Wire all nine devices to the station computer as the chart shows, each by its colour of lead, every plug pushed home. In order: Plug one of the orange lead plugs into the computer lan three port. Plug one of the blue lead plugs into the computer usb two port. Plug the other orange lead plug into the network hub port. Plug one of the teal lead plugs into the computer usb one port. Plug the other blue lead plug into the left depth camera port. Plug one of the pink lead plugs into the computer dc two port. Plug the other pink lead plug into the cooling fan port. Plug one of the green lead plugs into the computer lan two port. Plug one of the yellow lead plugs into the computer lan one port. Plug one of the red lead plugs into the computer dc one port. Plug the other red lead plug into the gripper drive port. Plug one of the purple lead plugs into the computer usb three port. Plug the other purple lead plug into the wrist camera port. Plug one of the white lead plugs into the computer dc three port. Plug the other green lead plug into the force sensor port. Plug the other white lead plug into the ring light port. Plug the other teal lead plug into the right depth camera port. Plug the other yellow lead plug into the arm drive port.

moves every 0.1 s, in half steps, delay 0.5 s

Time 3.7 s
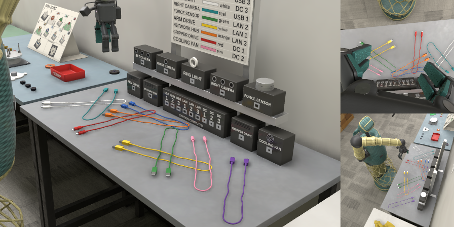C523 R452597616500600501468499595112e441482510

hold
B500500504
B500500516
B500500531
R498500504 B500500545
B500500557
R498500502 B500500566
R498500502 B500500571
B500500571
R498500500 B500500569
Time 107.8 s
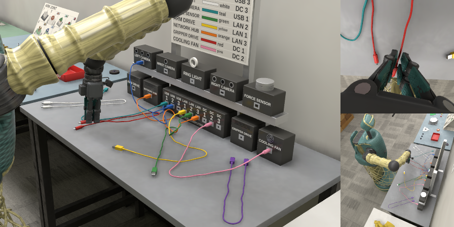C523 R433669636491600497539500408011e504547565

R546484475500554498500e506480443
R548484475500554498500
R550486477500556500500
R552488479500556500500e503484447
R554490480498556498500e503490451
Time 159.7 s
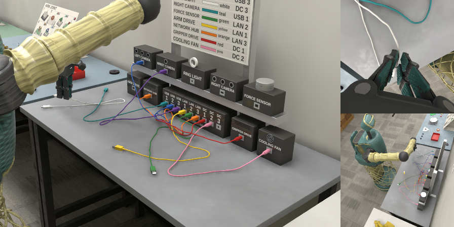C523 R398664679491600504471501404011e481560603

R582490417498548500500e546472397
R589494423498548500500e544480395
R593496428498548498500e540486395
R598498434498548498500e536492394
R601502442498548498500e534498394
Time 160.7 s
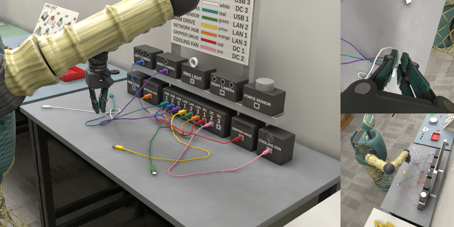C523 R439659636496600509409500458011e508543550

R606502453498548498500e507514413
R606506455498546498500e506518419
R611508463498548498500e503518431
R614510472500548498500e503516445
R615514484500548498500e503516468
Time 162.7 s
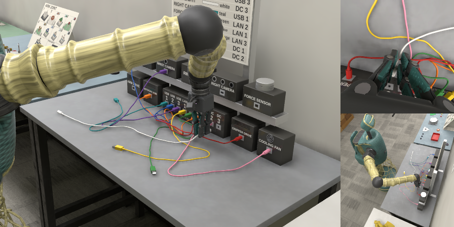C523 R534675618507600506436500577011e519558510

hold
R514498517
R529498529
R531500529
R522500522e502508518
R516498515e503510508
R513498511e501504508
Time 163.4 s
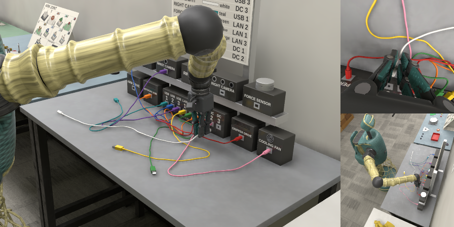C523 R534675618507600506436500577011e519558510

Re501502506
hold
R502498504
hold
hold
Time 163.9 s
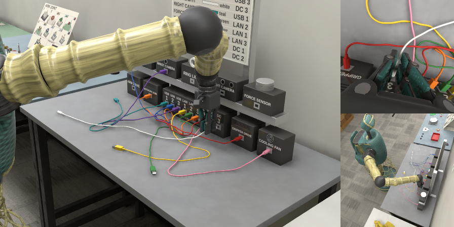C523 R540675624507600506436500577011e520560516

R505498506
R507498507
R509498509
R509498511
R509498511
R509500511
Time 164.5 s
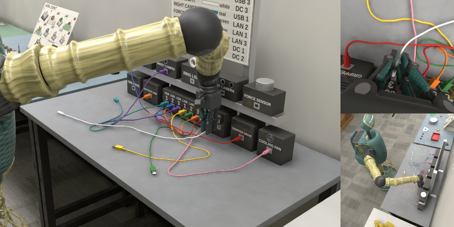C523 R541675624507600505436500577011e520560517

R507498507
hold
R502498504
R498498502
R498498500
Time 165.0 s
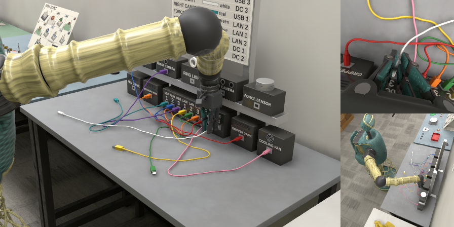C523 R542675625506600505436500577011e520560518

hold
hold
R498498502
R498498502500500500511
hold
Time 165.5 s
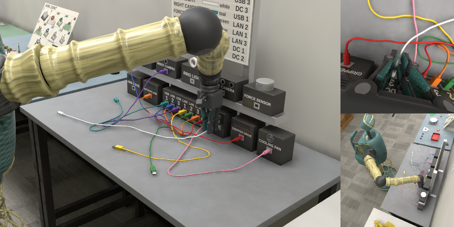C523 R542675625507600505436500577011e520560518

hold
hold
R498496498
R489480491502502500500
R476466482500506500500
R461466468500522500500e493476467
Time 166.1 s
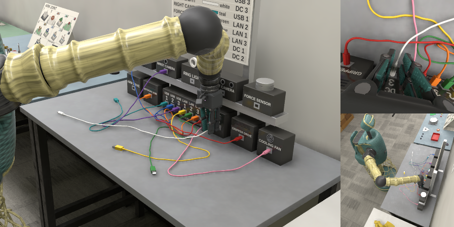C523 R542675625507600505436500577022e520560518

R452478459498542500500e492476465
R449490455498552502500e493478469
R449494457498554502500e491476475
R447496457498554502500e491480475
R448494459498554502500e491482475
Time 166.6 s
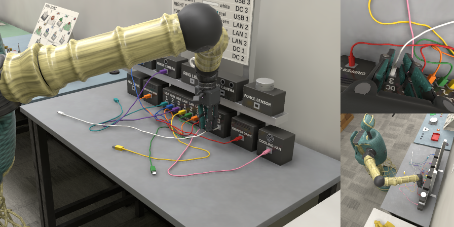C523 R539670623507600506439500579022e519557515

R449494457498556502500e493486473
R449496457500556502500
R449496457500554502500
R450496459500554504500
R450498459498554504500e493492473
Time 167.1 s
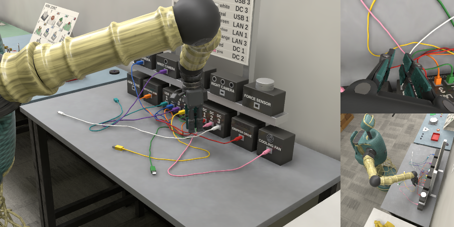C523 R525667611508600502483500599022e517551506

R451500457498554502500e495498470
R453506454500554502500e495500468
R457512454500554502500e497504466
R459518454500554502500
R463520455500552502534
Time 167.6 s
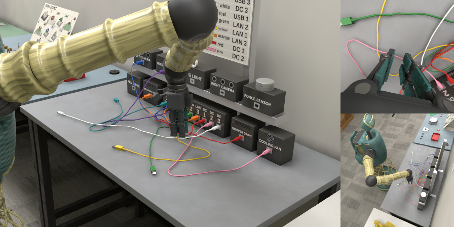C523 R513666600506600499529499596022e515547498

R472516465500542502500
R481512474500530500500
R484510480500522500500
R480512484500520502500e488460519
R480512484500520502500e469400567
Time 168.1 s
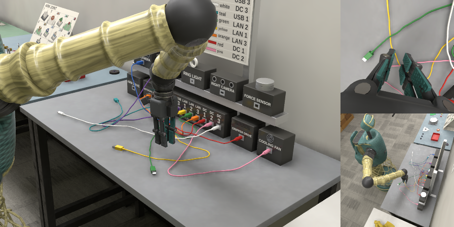C523 R499669587503600497576500565022e513547489

R477510492498512504500e454376605
R478508498498504504500e448384620
R488504497498504502500e440394623
R505498491500508498500e430400622
R515494488502510496500e428416608
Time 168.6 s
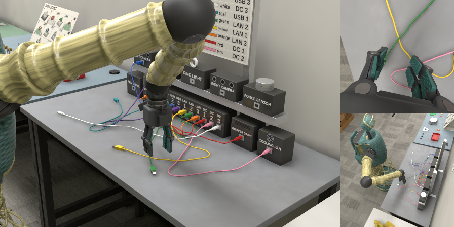C523 R494673580501600497590501543056e512545487

R509492493502508496500e450450567
R499498494500506498500e477480532
R497502494500506500500e490492517
R497504494500506500500
R494502497500506500500
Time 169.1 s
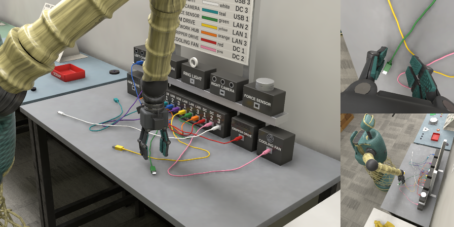C523 R492675578500600497593502536056e497514518

R493502495e492494517
R495502494500504500500
R496502496500506500500
R495502494500506500500e488492519
R495502492500506500500e485490528
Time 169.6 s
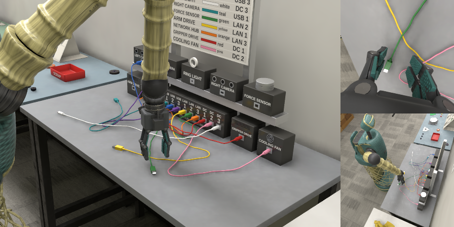C523 R492674577501600497595500531056e489507528

R491504491500510500500e476488543
R491506489500514500500e469486555
R495504492500510500500
hold
hold
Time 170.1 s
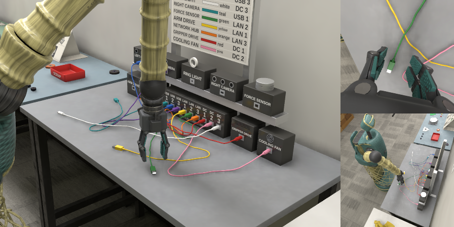C523 R491675575500600497597500526056e487505533

hold
hold
R498506500500498500472
R498516496e492506539
R498524496500498500500
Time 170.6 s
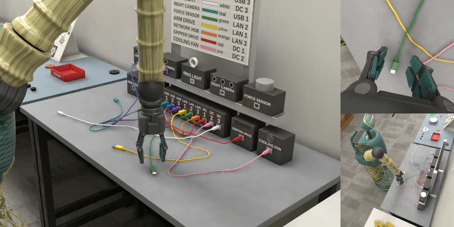C523 R490676573500600498598500519056e482502541

R498524502
R500520502e493512547
R500518498e490510543
R500510500
R500506502
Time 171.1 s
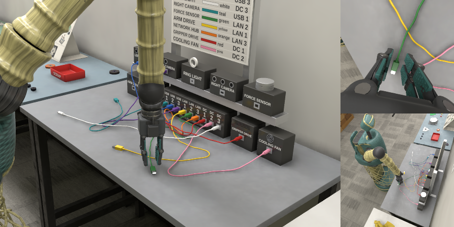C523 R490679573500600498598501520028e482503544

hold
R500504500498500500490
R500504500498500498490
R500504500500500498490
R500504500500500500490
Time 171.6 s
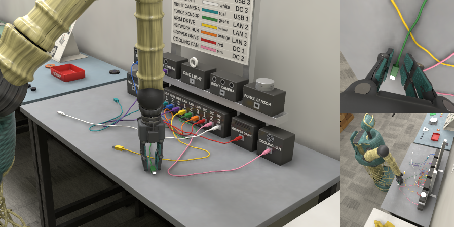C523 R489683573500600498598500520028e480506554

R500502500498500500482
hold
hold
hold
R510480503500488500500e498484476
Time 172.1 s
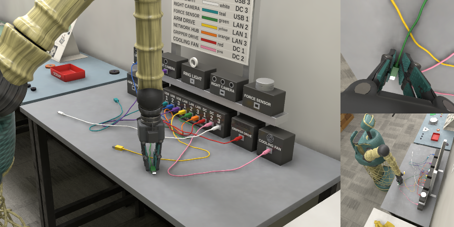C523 R489683573501600498598500520016e479506556

R521454504500474500500e494468440
R533432505500460500500e504462395
R545424508500450500500e518474363
R559436510500444502500e532496356
R565454512500442502500e540518373
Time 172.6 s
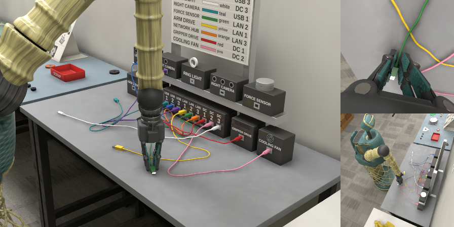C523 R489683573500600497598500521015e480506556

R570462513500442500500e541532391
R570464515500442498500e539536408
R570466515500444498500e536540420
R572468513500444500500e531542431
R572468513500442500500e528542439
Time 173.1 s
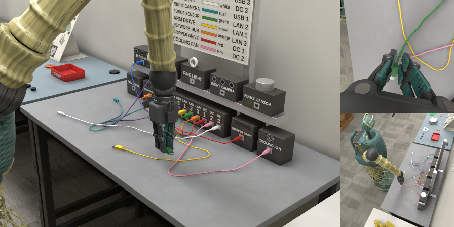C523 R502666575501600498580500560015e482500528

R570468513500442500500e527542447
R568466513500442498500e526542455
R568466515500444498500e524542463
R570466515500444498500e523540472
R570468513500442500500e522538478
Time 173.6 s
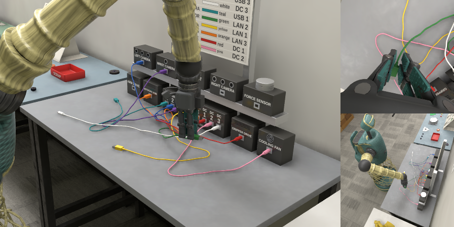C523 R521657579502600499537500593015e493510502

R570468513500442500500e520536484
R570468515500444498500e519534490
R566470515500446498500
R562474516500452500500
R548484519502468500500
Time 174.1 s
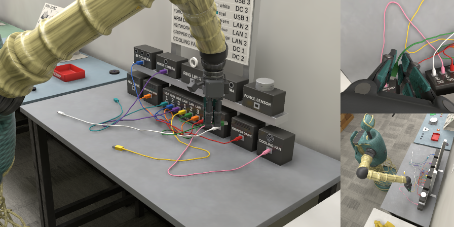C523 R538648582502600500490500599015e500521490

R534496519502482498500
R517500510500492498500
R504498504
hold
hold
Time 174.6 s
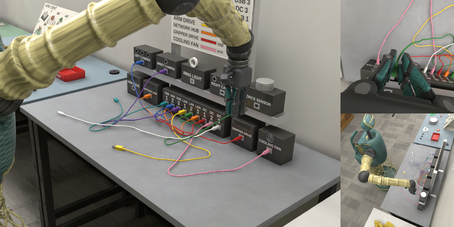C523 R557641585501600501442500582015e505530489

hold
hold
R511498513
R524498522e511510525
R526500523e511512525
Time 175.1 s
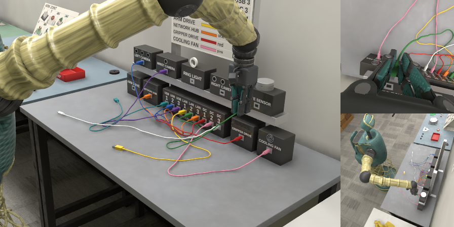C523 R562640587502600502436500577015e507532492

R522502518e508508519
R516498515
R509496513
R507498509
hold
hold
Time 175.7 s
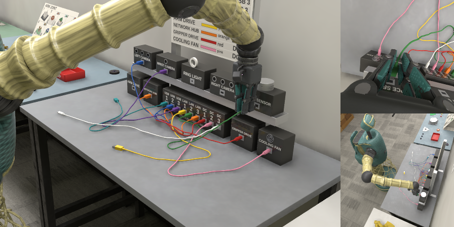C523 R566640590501600501436500577015e508534496

R505498506
R509498509
R511498511
R511500511
R509498509
